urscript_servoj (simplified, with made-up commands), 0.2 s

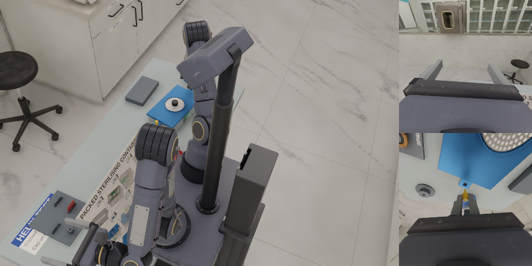R joints 32 32 -33 101 7 10 6, 320 -631 112, 15 -37 -92, 93 38 0, 14. L joints 93 -22 -8 144 87 89 33, 249 413 419, 99 15 -7, 14 -98 -10, 110. Torso joints 570. Base. Camera -220 701 1421, 22 -61 -76, -91 -40 6
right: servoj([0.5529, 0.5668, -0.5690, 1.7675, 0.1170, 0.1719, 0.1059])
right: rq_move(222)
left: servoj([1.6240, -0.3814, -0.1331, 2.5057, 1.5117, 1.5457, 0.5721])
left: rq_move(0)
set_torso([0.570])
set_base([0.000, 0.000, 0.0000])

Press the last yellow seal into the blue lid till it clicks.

right: servoj([0.5397, 0.5911, -0.5876, 1.7610, 0.1307, 0.1681, 0.1324])
right: rq_move(254)
